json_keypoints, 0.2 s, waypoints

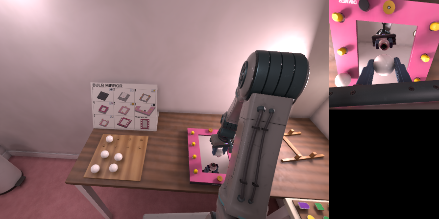R 440 -135 101, 0 0 -100, -8 100 0, 39. Base. Camera 7 148 781, 75 -2 -67, -2 -100 0
{"arm": {"points": [439.9, -134.9, 221.3, 441.9, -164.3, 101.3, 437.3, -105.4, 101.4]}, "base": [0.0, 0.0, 0.000]}

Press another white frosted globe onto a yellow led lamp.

{"arm": {"points": [436.0, -186.4, 226.7, 436.5, -197.0, 106.7, 434.9, -176.6, 106.7]}}
